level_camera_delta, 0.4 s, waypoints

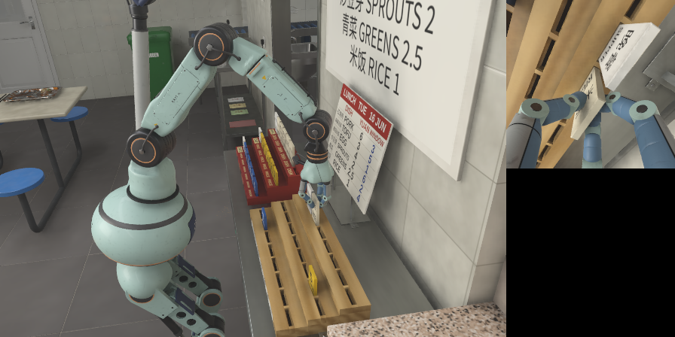R 151 684 1055, 0 100 0, 99 0 13, 2, tips 0 -12 146, 7 6 143, -4 5 146. Base. Camera 815, -3 46 88, 100 6 0

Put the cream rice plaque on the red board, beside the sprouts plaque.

R500457501500501500525t500527483i474483477m528480472 B501500500
